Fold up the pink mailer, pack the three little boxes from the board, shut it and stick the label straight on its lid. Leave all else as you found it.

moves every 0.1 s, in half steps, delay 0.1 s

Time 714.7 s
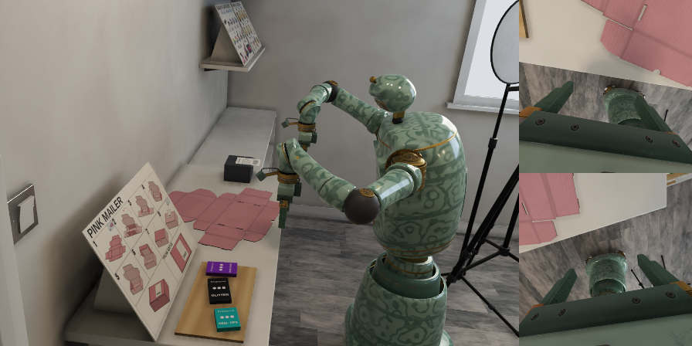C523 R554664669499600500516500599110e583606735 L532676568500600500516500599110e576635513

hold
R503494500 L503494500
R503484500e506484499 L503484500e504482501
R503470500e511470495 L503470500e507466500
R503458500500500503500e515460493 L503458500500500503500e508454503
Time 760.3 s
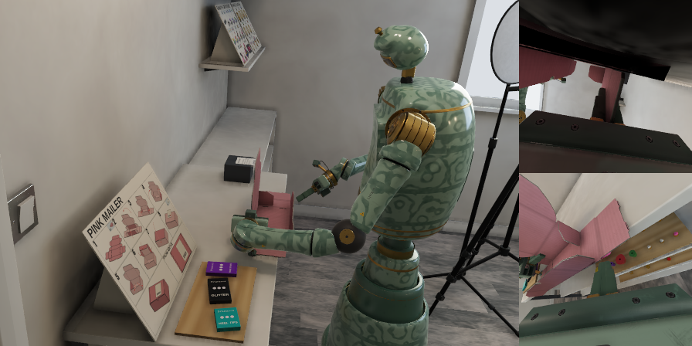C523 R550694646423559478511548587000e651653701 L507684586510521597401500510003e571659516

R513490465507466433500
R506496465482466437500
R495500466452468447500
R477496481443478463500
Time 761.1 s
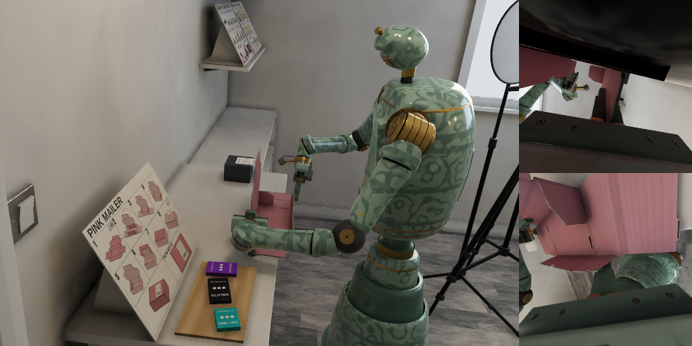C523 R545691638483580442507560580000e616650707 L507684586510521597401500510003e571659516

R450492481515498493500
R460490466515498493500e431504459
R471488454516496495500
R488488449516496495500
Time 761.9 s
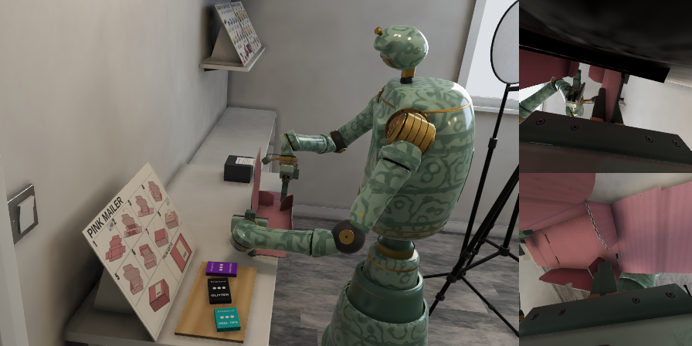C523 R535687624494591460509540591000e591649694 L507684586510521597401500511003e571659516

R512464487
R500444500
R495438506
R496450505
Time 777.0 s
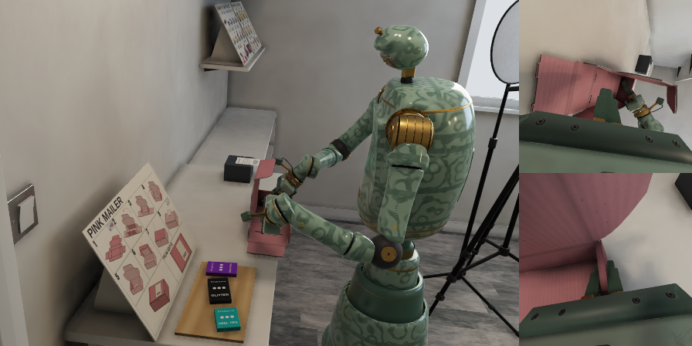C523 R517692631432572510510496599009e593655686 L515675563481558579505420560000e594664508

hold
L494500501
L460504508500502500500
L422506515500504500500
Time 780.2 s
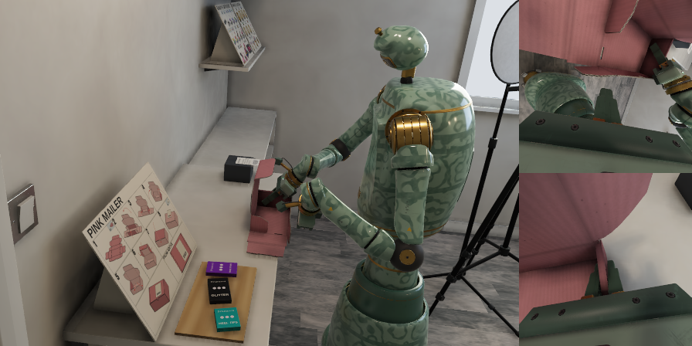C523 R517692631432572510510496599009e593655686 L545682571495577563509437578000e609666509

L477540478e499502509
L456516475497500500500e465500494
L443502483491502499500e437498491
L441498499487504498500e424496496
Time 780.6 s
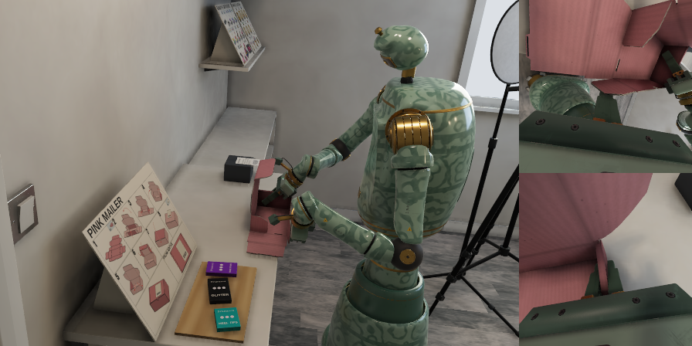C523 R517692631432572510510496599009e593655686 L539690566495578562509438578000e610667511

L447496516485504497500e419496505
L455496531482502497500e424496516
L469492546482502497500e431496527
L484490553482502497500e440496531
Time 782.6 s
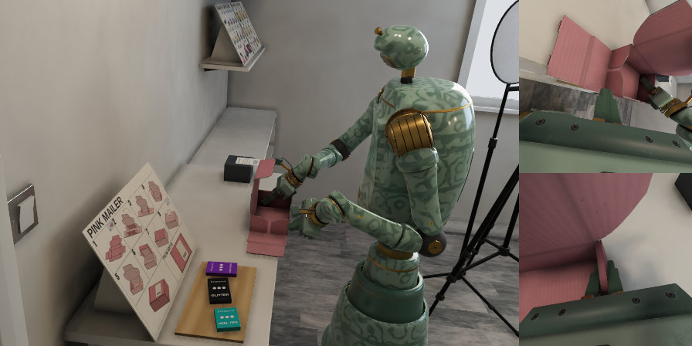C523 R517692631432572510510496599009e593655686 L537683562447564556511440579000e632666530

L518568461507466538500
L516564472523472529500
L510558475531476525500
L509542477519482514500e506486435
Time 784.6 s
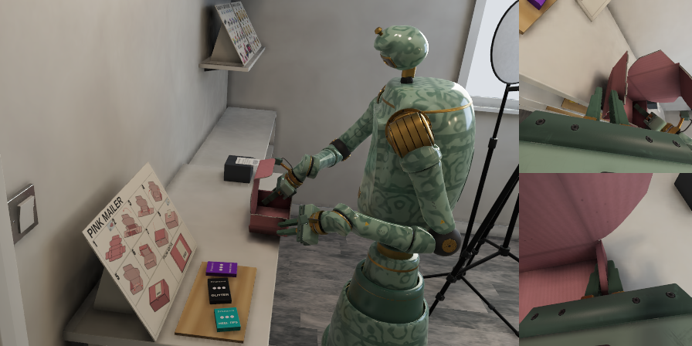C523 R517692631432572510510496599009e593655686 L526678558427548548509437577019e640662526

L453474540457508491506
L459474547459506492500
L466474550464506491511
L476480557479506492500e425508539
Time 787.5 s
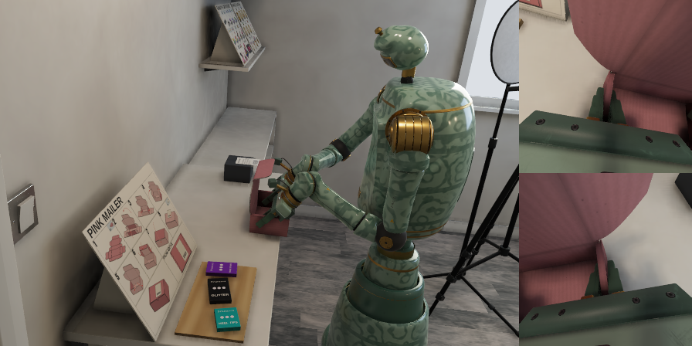C523 R517692631432573510510495599009e593655686 L512688579433574507511501599009e609671542

L498516499
L498520499
L498520499501498498509
L498520499
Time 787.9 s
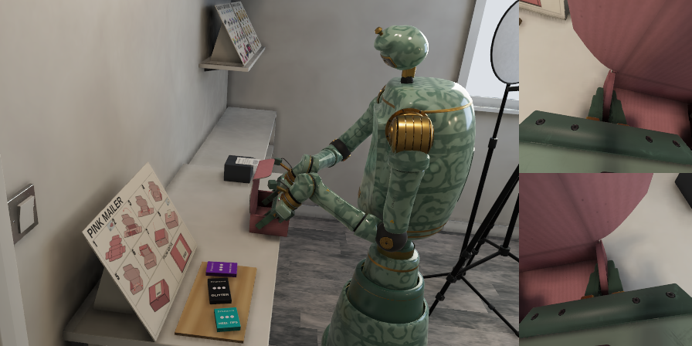C523 R517692631433573510510495599009e593655686 L512690579433574507512501599010e609671541

L498518499
L501520498
L498520499502500501510
L498520499500500503504
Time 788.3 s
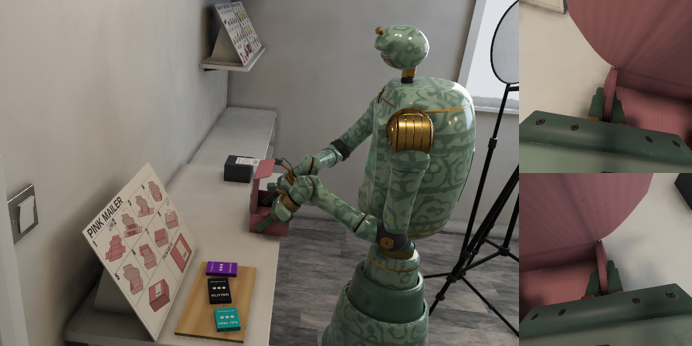C523 R517692631432572510510495599009e593655686 L512692579434575507511500599010e609671541

L497516498499500504497
hold
L497514498
L497518498501500506497
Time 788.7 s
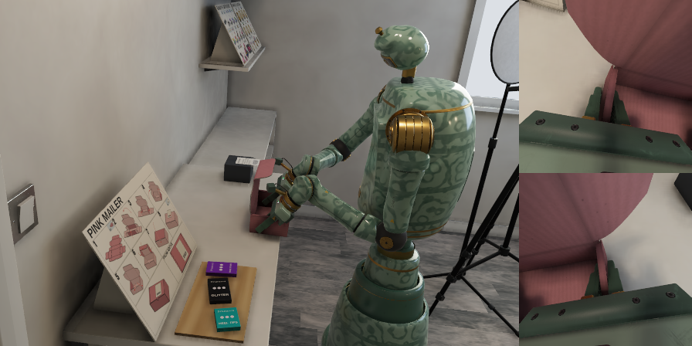C523 R517692631432572510510495599009e593655686 L512692579435576507511500599017e608671542

L497522498
L497524498
L497526498
L496526499
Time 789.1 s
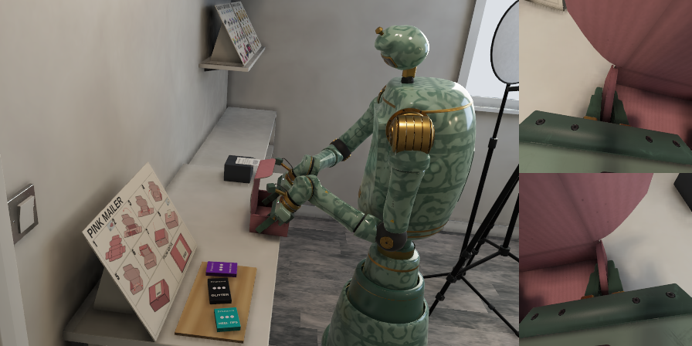C523 R517692631431572511510495599009e593655686 L512693579435576507511500599014e608671542

hold
L495526496
hold
hold
R484506505 L495520496500498510504
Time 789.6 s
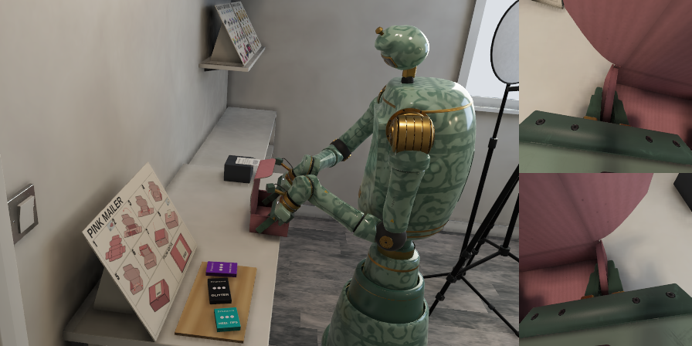C523 R517692631431572511510495599009e593655686 L512693579436577507512500599014e608671542

R470504508 L495514496502498511508
R460504511e475486497 L495510496
R458502514508504503500 L497506498501500513504
R454502519509506504500 L498502499
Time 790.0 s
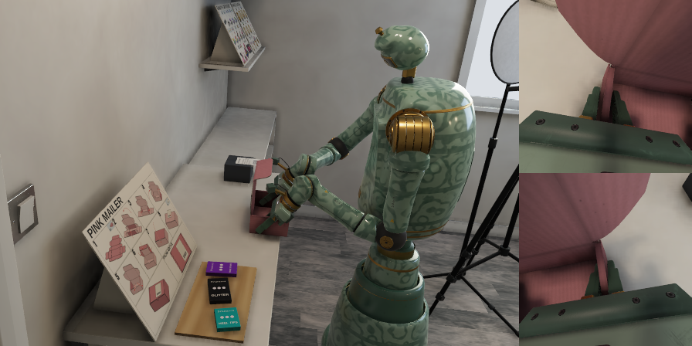C523 R514692630432573507506496600009e590653687 L512693579436576507511500599022e609671542

R452502522 L498498499500500510504
R451504523 L500496497
R459504512509510501510 L497490498501500508503
R478500506506506502506 L483466500
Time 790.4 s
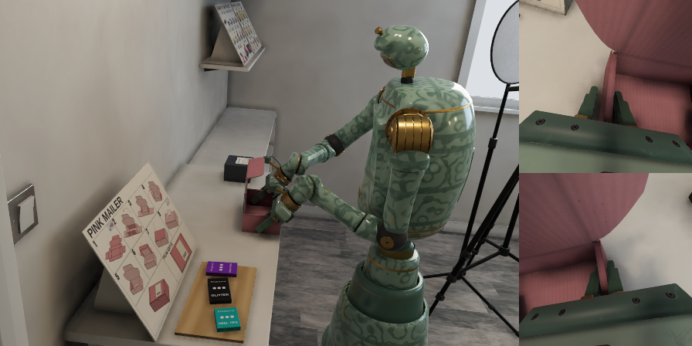C523 R505691632431572507506496600009e586650686 L512692579433574506510501599030e609671542

R494498505502506504521 L469446502503500502500
R499496502495506504500 L472438502507500498500e459498522
R503492500493506502509 L488440499511502491500e460498511
R521472498496504502500 L506442495517502487500e468496514
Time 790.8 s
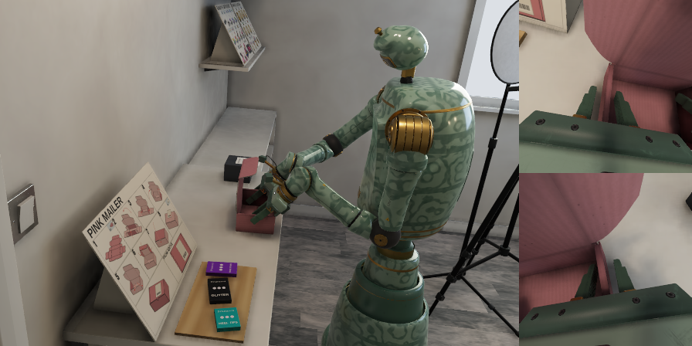C523 R503691633431572508509498600030e585650685 L507682579432573508510498599033e604670545

R540452497 L521448488519502484500e478496513
R544442500495500496500 L534460463512502487500e501500498
R539444501489498492500 L540474435e520502483
R533444499481498489500 L527484416496510492500e508504476
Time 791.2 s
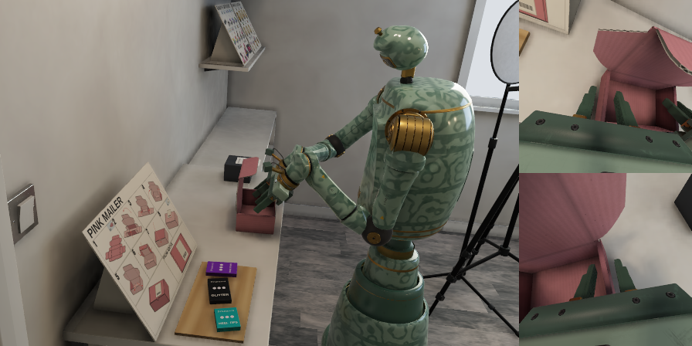C523 R510681632432573506511502599033e589651689 L512670573440578518511486598033e602670545

R526444504479492487500 L503492411489522487500e468500479
R517448525490464493500 L474498404484536478500e421492479
R513452544501434498500 L453502399480548473500e387480465
R509454551508418503500 L445498393479554477500e388468399
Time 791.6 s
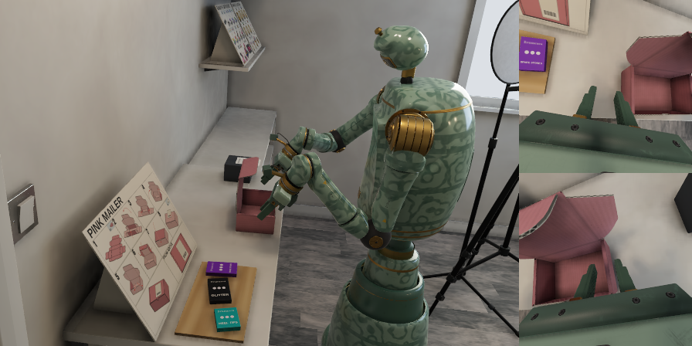C523 R515669636437577487493511599033e591642703 L510668553453586521529493595033e587668539

R505452548508416506503 L445498388480554483500e411452336
R490454537508416506500 L453500384482554487500e438434324
R474456528506416505504 L458500381484556491500e457424352
R455460517505414506500 L461500380490556497500e468438405
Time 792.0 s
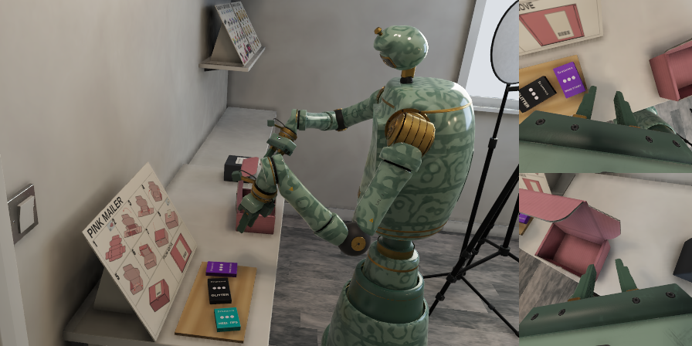C523 R515660645453577458437503577040e593627716 L499668529473594523565500576033e572655506

R442462505507414508504 L466504384498556503518e478450439
R433466493507416508500e404478435 L471518387505556506500e480464463
R435468490507422508500 L474532387509554509531e471470486
R460480493505452504500 L478546397511552508500e461468499
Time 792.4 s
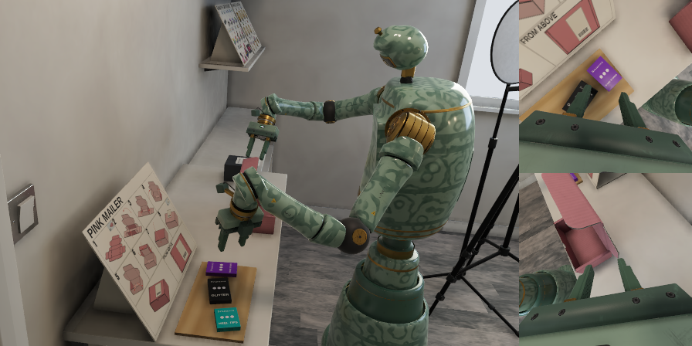C523 R502653646482578441403497525044e575621704 L491670504484593532590501543066e565646497

R487490498502484501500 L484554414511546508500e453458500
L491556454507530508500e467474508
L493554492e486498512
L495536506
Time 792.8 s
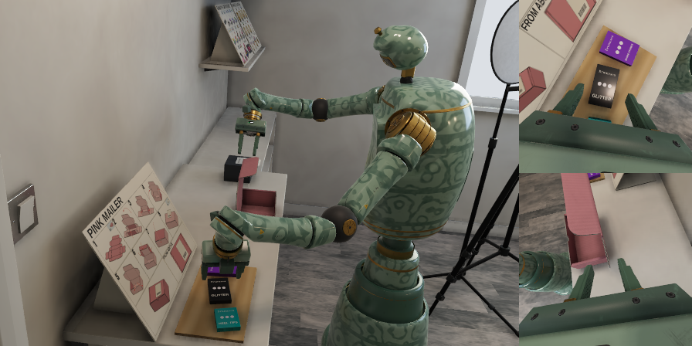C523 R499651645490579440401496511044e572619702 L488681490490589543599503516076e558640498

L498516503
hold
L502500501
L500502503498500499497
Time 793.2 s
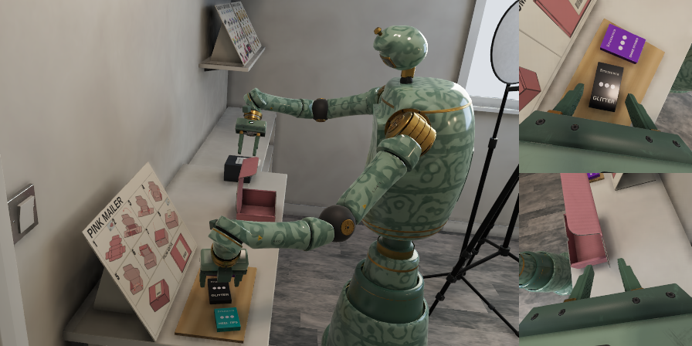C523 R499651645490579440401496511044e572619702 L487684490489590542599504517076e558641499

L498518513499500494500
L496534522499498492500
L499538519
L500530510
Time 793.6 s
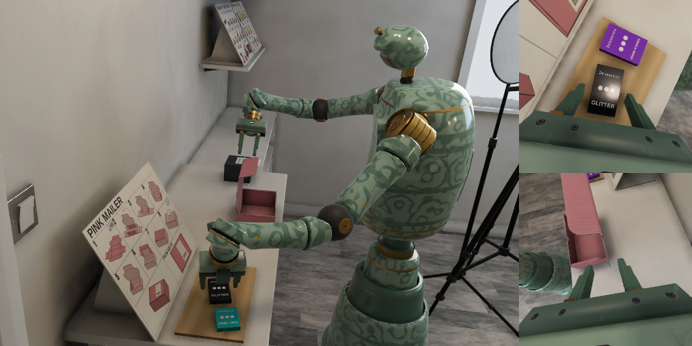C523 R499651645490579440401496511044e572619702 L486688493492591542599500517073e557641500

L501518506
hold
hold
L502502501500500500487
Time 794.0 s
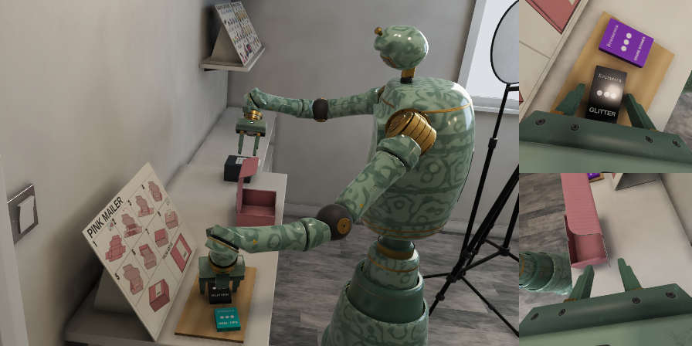C523 R499651645490579440401496511044e572619702 L486692494492591541598500517073e557641501

hold
hold
hold
L502500501501500498488
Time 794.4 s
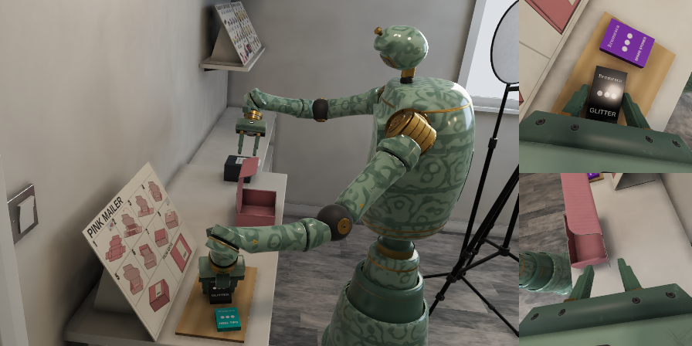C523 R499651645490579440401496511044e572619702 L486692494492591541598501517060e557642501

hold
hold
L501502498
L501498498500500500494
R500500500 L502474494
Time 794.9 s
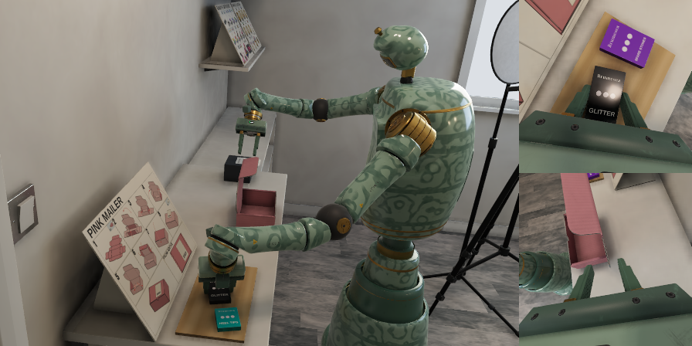C523 R499651645490579440401496511044e572619702 L486692494492591541598500517053e557641501

L503448490
L503434485
L502438487
L500462493
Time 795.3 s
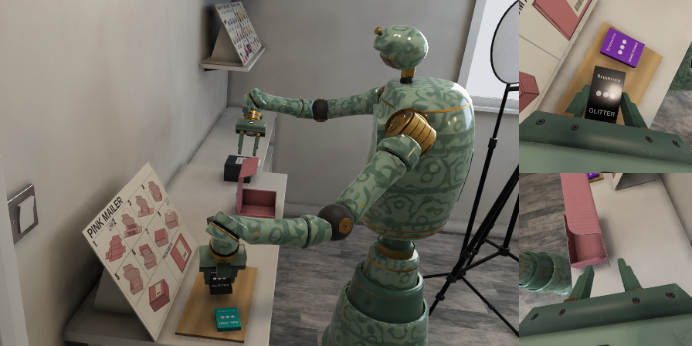C523 R499651645490579440401496511044e572619702 L487681492492591541598501518053e557640500

L501486498
hold
L501498498
L502492504
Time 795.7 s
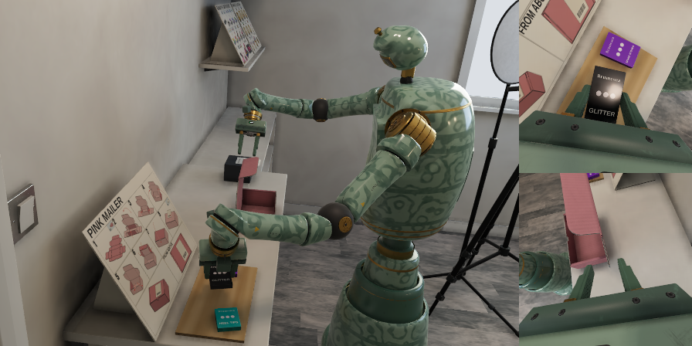C523 R499651645490579440401496511044e572619702 L487678491493591541598500517053e557639499

L508464530500498500500
L514438562497494498500e534510473
L523448591488474493500e547514463
L527474612480452490500
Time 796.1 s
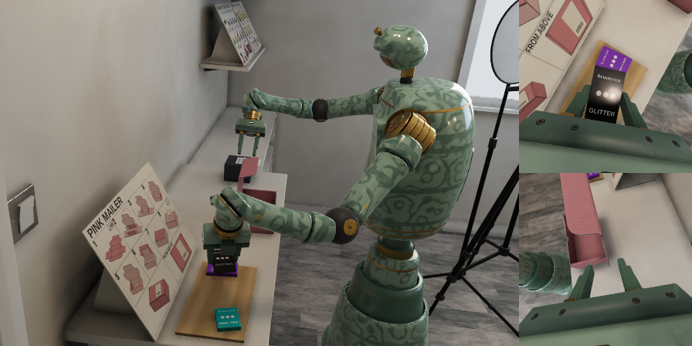C523 R499651645490579440401496511044e572619702 L489669503490593535596500526053e563641494

L530490621481442489500
L534494624485440489500e510512507
L539496623489438492500e498508513
L543496621495438494500e488504516
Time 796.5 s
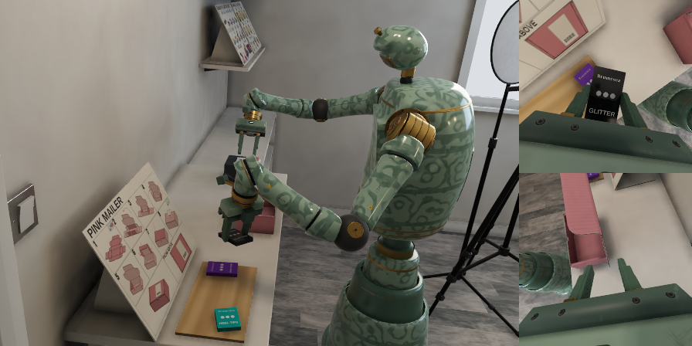C523 R499651645490579440401496511044e572619702 L495668526485597518579501561053e566644494

L549496620500438500500e490508520
L553496618505438506500e496516526
L558494614508440513500e498522533
L559494612509444519500e496526546
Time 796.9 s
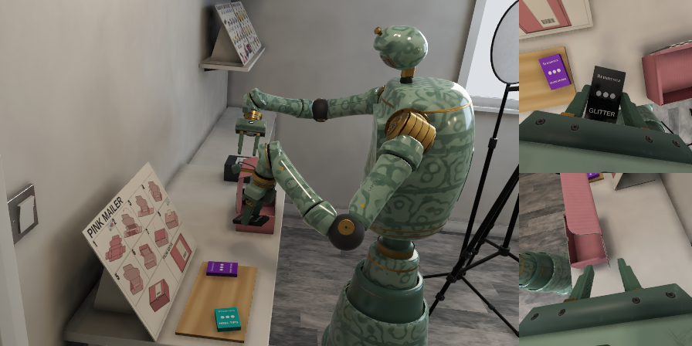C523 R499651645490579440401496511044e572619702 L506668550476597510543502590053e565646498

L556496613508446523500e490530565
L549496613506452522500e473518574
L532494615505470514500e441484571
L514494619e421458574
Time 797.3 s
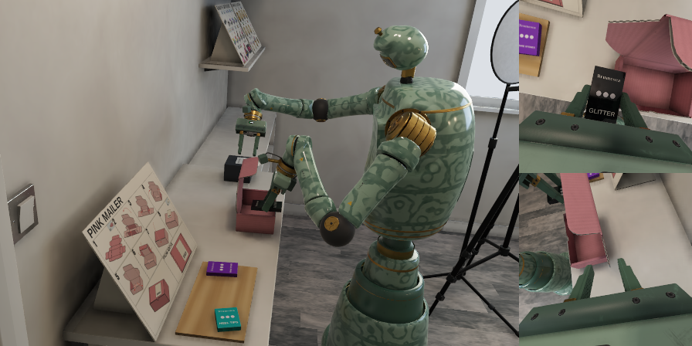C523 R499651645490579440401496511044e572619702 L517667575459591502508501600053e562651511

L503498621e437466590
L498500622
L494504614
L490510599
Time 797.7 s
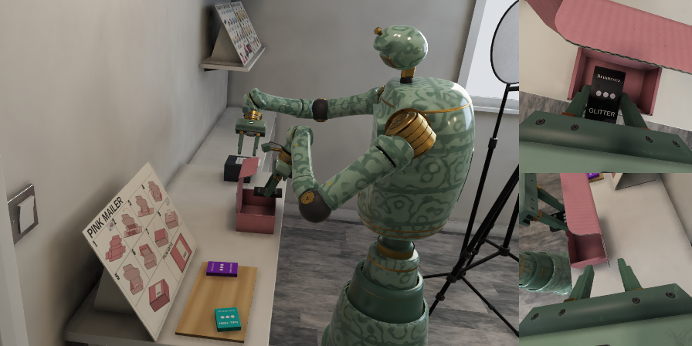C523 R499651645490579440401496511044e572619702 L517667600458591501505501600053e549645531

L477528570502502501500
L468548544
L473562520e516514512
L485568507e517520497
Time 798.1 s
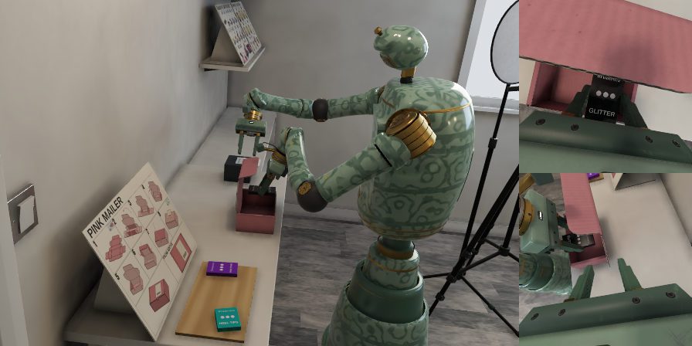C523 R499651645490579440401496511044e572619702 L512675614458591501505501600053e549644545

L493572500e514516491
L494568498e510512490
L497554498
L500540497500500500510
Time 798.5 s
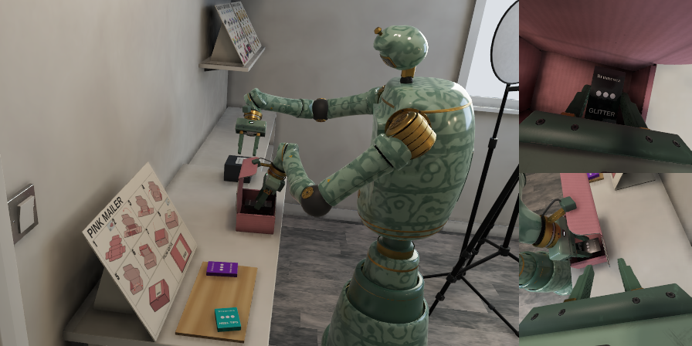C523 R499651645490579440401496511044e572619702 L510690615458591502506501600053e552648545

L500522497
hold
hold
L502496497
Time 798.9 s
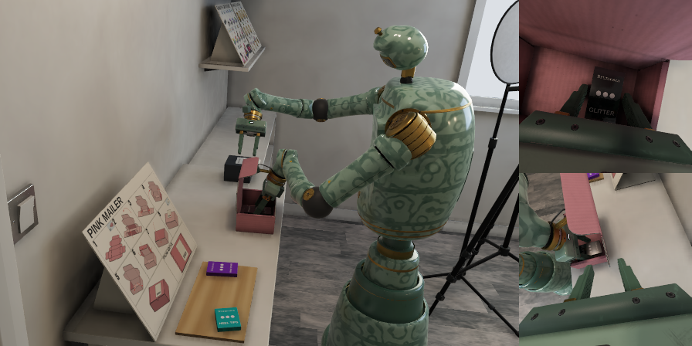C523 R499651645490579440401496511044e572619702 L510693614458591502506501600063e553649545

L508476499
L516452499
L520436500
L523430499e495494506
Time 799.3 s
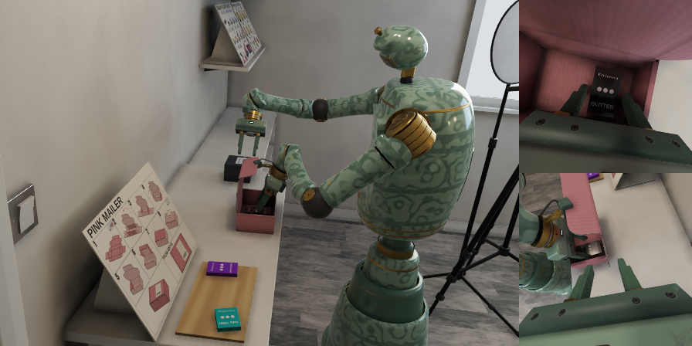C523 R499651645490579440401496511044e572619702 L512687614458591502506501600063e553649544

L526426499
L525428489
L519450450
L511476407
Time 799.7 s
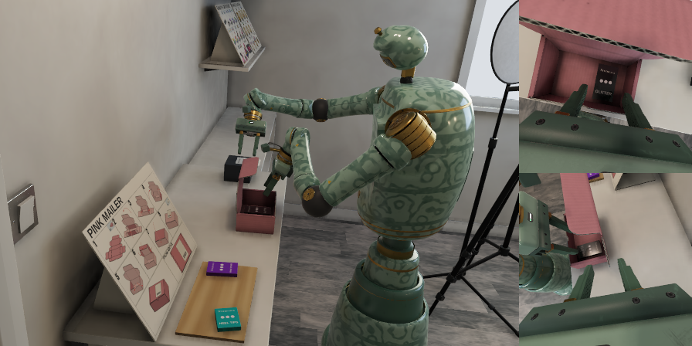C523 R499651645490579440401496511044e572619702 L518671612457590502506500600063e553648546

L506490383500498497500
L504492379
L504494382
L504494382
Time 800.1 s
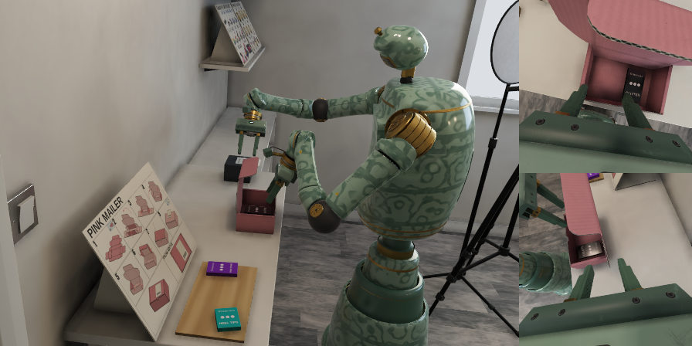C523 R499651645490579440401496511044e572619702 L519669588458591503506500600063e555651527

L496494380
L482496383499498494500
L461498387500496490500
L443500392499496487500
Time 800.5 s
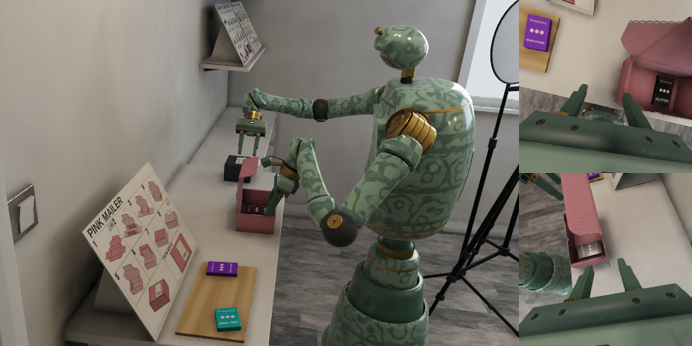C523 R499651645490579440401496511044e572619702 L517668563460592502505500600063e561647503

L436502394498496489500e519472447
L436502391499496494503e523478455
L445508393499496502500e533486458
L449520393499496509509
